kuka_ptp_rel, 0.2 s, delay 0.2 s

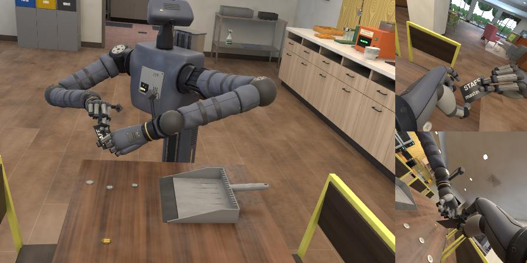R joints 59 24 -71 115 2 -26 46, 494 150 154, 54 65 -54, 10 58 81, 0, tips 15 39 124, 25 48 125, 8 50 125, -10 43 56, -22 42 51. L joints -49 110 37 110 155 -26 1, 507 206 133, -16 -79 -59, -99 17 4, 42, tips 15 -7 119, 15 -86 120, 6 -43 74, -10 -40 65, -21 -39 59. Torso joints 592. Camera 1246 1041 661, -76 -52 -39, -60 79 11

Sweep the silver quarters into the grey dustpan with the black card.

R: SET_thumb({thumb_x 1.5, thumb_y -0.5, thumb_z 0.7})
L: PTP_REL {A1 3.80, A2 -1.87, A3 -0.20, A4 -3.57, A5 -0.89, A6 -6.59, A7 1.22}
L: GRIP(42.7)
